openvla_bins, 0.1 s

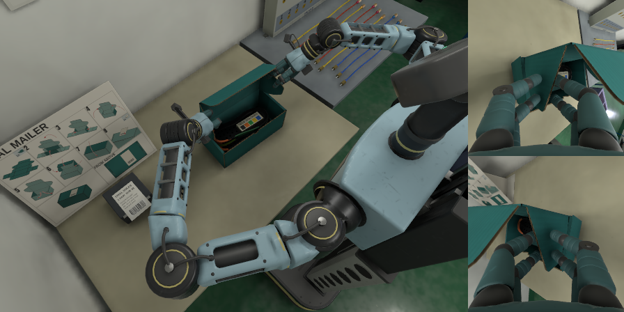R 143 -264 958, -65 46 60, 53 -29 80, 13, tips 19 -15 131, 19 14 131, -19 17 132, -19 -14 131. L -80 -97 869, 24 -20 95, 71 -63 -31, 13, tips 19 16 131, 19 -14 131, -19 -17 131, -19 14 131. Base. Camera 1722, -1 -48 -88

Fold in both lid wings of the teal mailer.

127 129 128 125 131 131 29 128 128 128 128 128 128 128 127 127 128 128 128 129 128 128 126 129 123 29 128 128 128 128 128 128 128 128 128 128 128 128 128 128 128
